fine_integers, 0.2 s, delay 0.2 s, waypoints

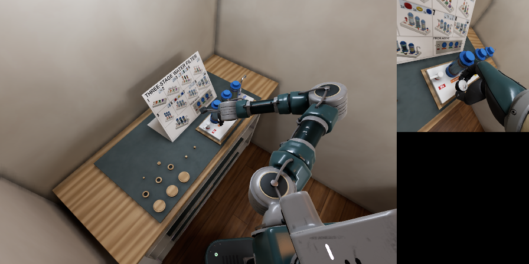R 90 -635 150, 1 0 -100, -13 -99 0, 27, tips 15 26 124, 24 68 125, 6 68 125, -10 42 56, -22 41 51. Base. Camera 240 -22 954, -4 -56 -82, -100 7 0
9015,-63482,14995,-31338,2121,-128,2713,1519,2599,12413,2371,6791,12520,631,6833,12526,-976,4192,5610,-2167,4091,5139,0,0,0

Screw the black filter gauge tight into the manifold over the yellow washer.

1579,-71494,16337,-30994,4900,-97,1256,1614,4245,11998,2284,6084,12369,618,6054,12271,-984,4208,5571,-2130,4094,5148,-22,-33,1
